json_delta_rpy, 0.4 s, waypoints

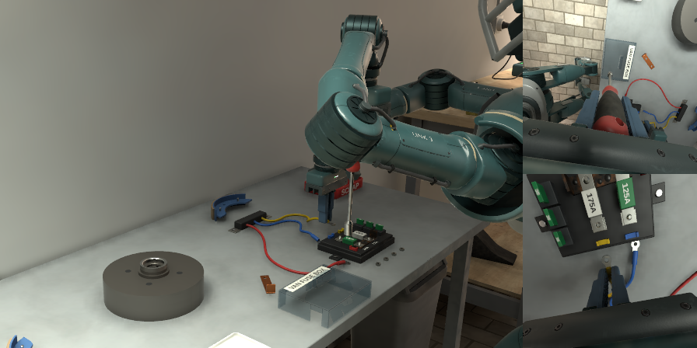R 499 -14 49, 0 -1 -100, 3 100 -1, 7. L 291 244 311, 0 0 -100, 99 -12 0, 34. Base. Camera -286 1294 652, 57 -76 -31, -80 -60 2

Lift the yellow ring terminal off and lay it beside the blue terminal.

{"right": {"position": {"x": 4.4, "y": -0.3, "z": -29.5}, "rotation": {"roll": 0.0, "pitch": -0.3, "yaw": 0.0}, "grip": 0.00}, "left": {"position": {"x": -0.3, "y": 0.0, "z": 0.5}, "grip": 0.00}, "base": {"forward": 0.0, "left": 0.3, "turn_left": 0.0}}
